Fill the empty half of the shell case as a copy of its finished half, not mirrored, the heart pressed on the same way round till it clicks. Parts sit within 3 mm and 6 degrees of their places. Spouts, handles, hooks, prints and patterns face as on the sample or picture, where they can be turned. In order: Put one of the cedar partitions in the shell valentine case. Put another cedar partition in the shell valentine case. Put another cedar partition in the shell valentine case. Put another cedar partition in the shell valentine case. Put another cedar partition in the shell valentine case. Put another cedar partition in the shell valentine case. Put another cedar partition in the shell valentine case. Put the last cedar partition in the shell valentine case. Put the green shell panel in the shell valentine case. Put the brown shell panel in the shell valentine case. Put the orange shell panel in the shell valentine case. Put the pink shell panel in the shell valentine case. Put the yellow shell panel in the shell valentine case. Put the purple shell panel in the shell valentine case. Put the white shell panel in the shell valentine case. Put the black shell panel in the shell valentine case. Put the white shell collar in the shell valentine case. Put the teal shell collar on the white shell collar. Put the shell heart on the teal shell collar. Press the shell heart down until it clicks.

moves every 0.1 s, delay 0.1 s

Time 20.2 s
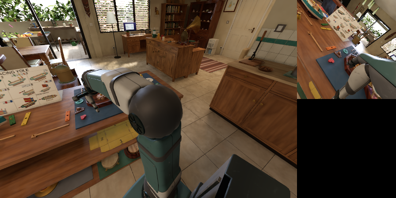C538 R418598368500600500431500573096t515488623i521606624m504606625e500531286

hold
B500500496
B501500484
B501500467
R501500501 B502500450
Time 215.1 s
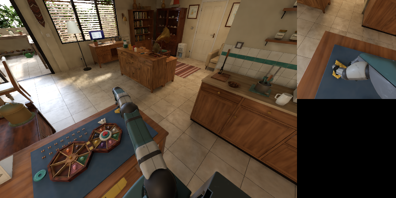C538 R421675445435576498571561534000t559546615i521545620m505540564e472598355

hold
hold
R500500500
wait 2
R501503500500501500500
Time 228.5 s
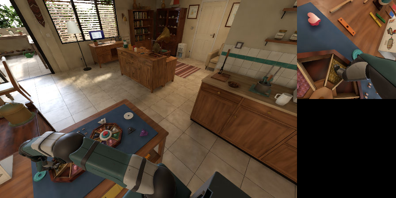C538 R352684324537584539429553454000t556549612i520545620m505540564e429587299

R498496502
R499494501t501500501i500501500
R500492501t501499500i500501499
R501488501t501499501i500500499
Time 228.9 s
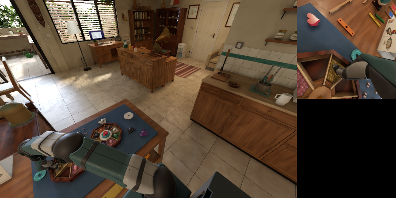C538 R351682324537584539429553454000t558547614i520545620m505540564e429587299

R504480502500501500500t500499501
R510473505500502500500
R523475512500503499500
R537482519500505499500
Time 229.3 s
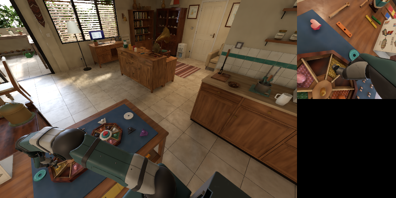C538 R354674326537584539428553455000t559546615i521546619m505540564e431581299

R550490526499507498500
R557496530499508498500
R561499531499509498500
R561499531499510498500
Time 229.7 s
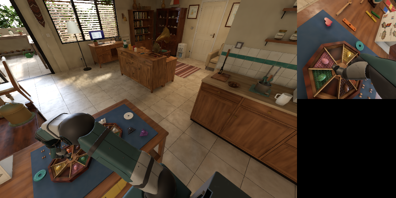C538 R375670336543584534425554462000t558546615i521546619m505540564e441566304

R562499531499511498500
R561500531499511498500
R560500531499512498500
R561499532499513498500
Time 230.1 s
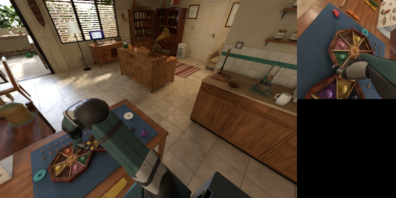C538 R397670346548583527421555472000t558546615i521546619m505540564e454556309

R561499531499513498500
R560499531498513498500
R560499531498514498500
R560499532498515498500
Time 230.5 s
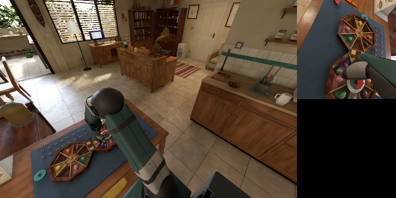C538 R425670360555582515419557488000t558546615i521546619m505540564e465550315

R559500531499516499500
R559500531499516499500
R559499531498516499500
R559499531498516499500
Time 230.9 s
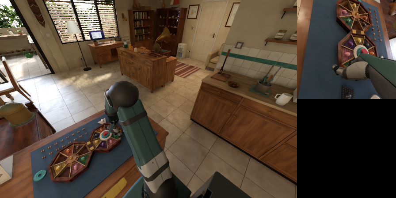C538 R450670371558581501419558505000t558546615i521546619m505540564e477547321

R559499532498516499500
R558499532499516499500
R557499531499516499500
R552500529498515499500
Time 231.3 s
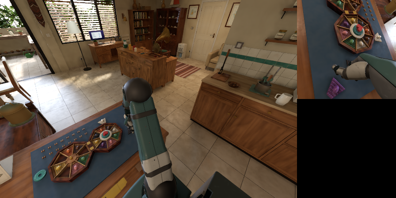C538 R474669383558580485423559522000t558546615i521546619m505540564e488548327

R541502523499511500500
R527505517500507500500
R514512509500504500500
R505517504
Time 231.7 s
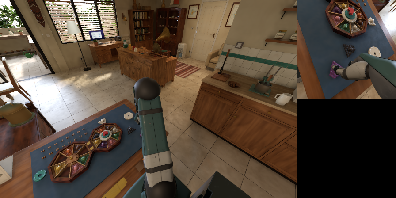C538 R489671390555580476427560532000t558546615i521546619m505540564e495551333

R500517501
R499511500
hold
hold
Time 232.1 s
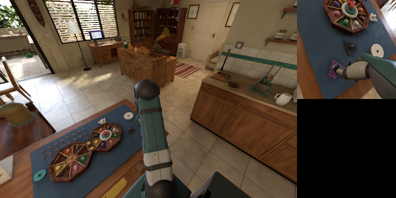C538 R490677391555580475427560533000t558546615i521546619m505540564e495554337

R500500500
hold
R500501500
R500503500
R501507500
R501513499500501500500
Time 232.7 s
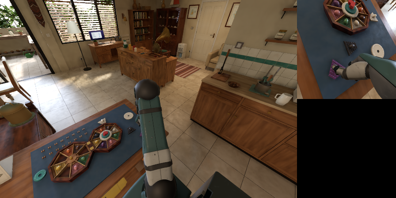C538 R490677391555580475427560533000t558546615i521546619m505540564e495554337

R501517499
R500519500
R500517500
R500515500
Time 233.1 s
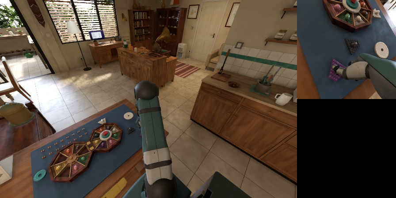C538 R490683391555580475427560533000t558546615i521546619m505540564e495558340

R500511500
R500507499
R500504499
hold
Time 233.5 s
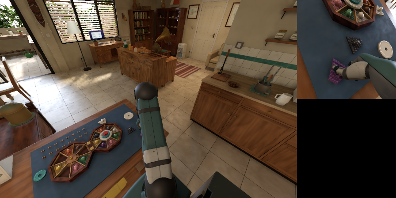C538 R490688390555580475427560533000t558546615i521546619m505540564e494560343

R500501498i500500501
Ri500501503
Ri500502503
Ri500504503
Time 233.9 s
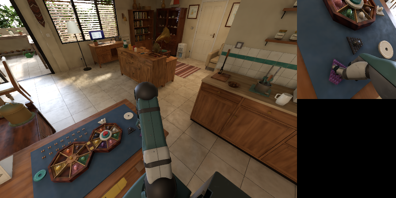C538 R490689390555580475427560533000t558546615i520544620m505540564e494560343

Ri500505502
Rt501497500i500502500
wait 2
Rt500499500
Rt500501500
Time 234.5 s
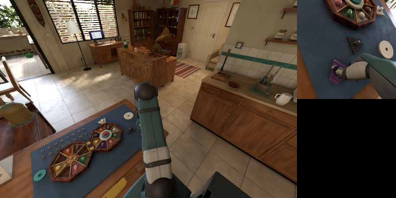C538 R490689390555580475427560533000t559544615i520544619m505540564e494560343

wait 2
Rt494503501i500503501
Ri501502500
Rt494502501
Rt494502501i501503500
Ri500503501
Rt494503501
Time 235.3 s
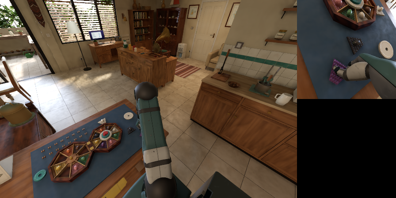C538 R490689390555580475427560533000t554546616i521544618m505540564e494560343

Rt494503501i500501501
Ri500499500
Rt495502501
Rt496501501
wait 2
R500500500
R500498500
R500495500
R500492500
